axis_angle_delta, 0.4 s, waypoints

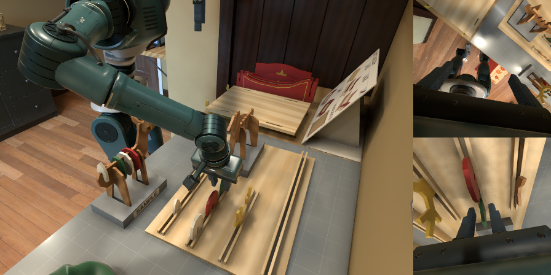R 379 -434 58, 13 31 -94, -93 38 0, 26. L 284 -51 374, 0 0 -100, 0 -100 0, 110. Base. Camera 373 -945 543, -5 83 -56, 100 8 2

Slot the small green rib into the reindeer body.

right position: 0.0 0.0 0.0; gripper: 0.0
left position: 0.0 0.0 0.0
base: 0.0 0.0 0.0
